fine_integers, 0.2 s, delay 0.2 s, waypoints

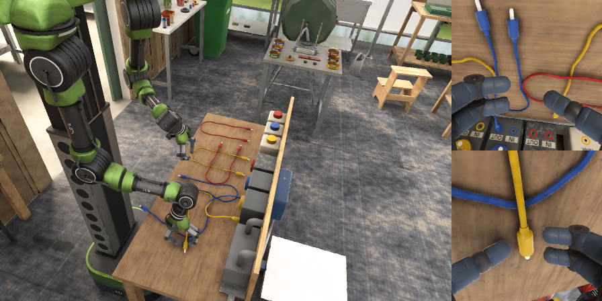R 420 -232 833, 34 -18 -92, 92 25 29, 30, tips 0 -24 130, 12 23 130, -12 23 131. L 300 142 940, 34 -12 -93, 10 99 -10, 31, tips 0 25 129, 12 -23 130, -12 -23 130. Base. Camera 654 -804 1895, -14 73 -67, 96 26 8
41974,-23204,83314,17125,21565,1033,2996,0,-2388,12960,1151,2306,13035,-1151,2329,13060,29999,14230,93952,1165,27829,-1583,3089,0,2456,12911,1151,-2344,13049,-1152,-2342,13045,0,0,0

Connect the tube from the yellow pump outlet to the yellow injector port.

42195,-23151,82017,17080,21566,1090,1442,0,-1572,12909,1151,1472,13036,-1152,1495,13061,29931,14223,93940,1166,27830,-1577,3060,0,2446,12904,1152,-2319,13037,-1152,-2317,13037,-6,-5,0
